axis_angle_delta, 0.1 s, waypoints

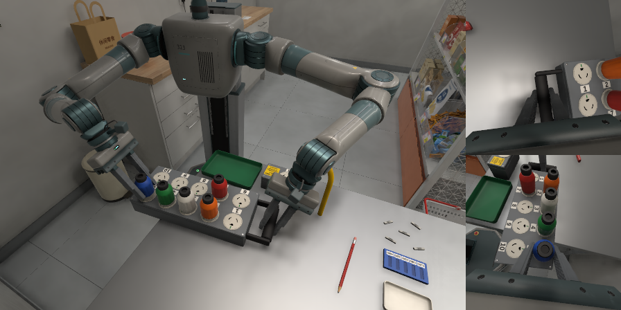R 634 37 99, 2 46 -89, 100 -4 1, 47. L 609 413 29, 22 -30 -93, -4 -95 30, 30. Camera 1000 440 646, -71 -24 -66, -31 95 -2

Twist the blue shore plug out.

right position: 0.0 0.0 0.5; rotation: 0.13 0.49 -0.86 2.1; gripper: 3.7
left position: -0.1 0.1 0.0; rotation: 0.66 -0.16 -0.73 1.0; gripper: 0.0
